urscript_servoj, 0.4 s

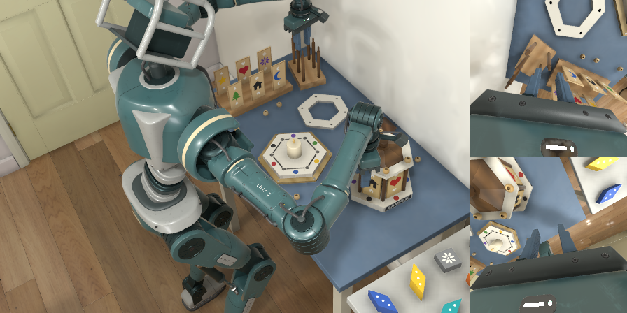R joints 108 89 -94 118 -83 102 -126, 340 -412 243, 0 0 -100, -42 -91 0, 36. L joints 89 25 -86 62 -92 93 -46, 588 172 186, 0 0 -100, -99 -11 0, 29. Torso joints 406. Base. Camera -323 -1111 1413, 28 61 -74, 84 -53 -12
servoj([1.8823, 1.5523, -1.6459, 2.0542, -1.4558, 1.7756, -2.1968]) # right
rq_move(171) # right
servoj([1.5602, 0.4297, -1.5031, 1.0897, -1.6046, 1.6242, -0.8053]) # left
rq_move(187) # left
set_torso([0.406])
set_base([0.000, 0.000, 0.0000])

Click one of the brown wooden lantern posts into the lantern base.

servoj([1.5289, 0.4315, -1.5135, 1.0976, -1.6201, 1.5902, -0.7989]) # left
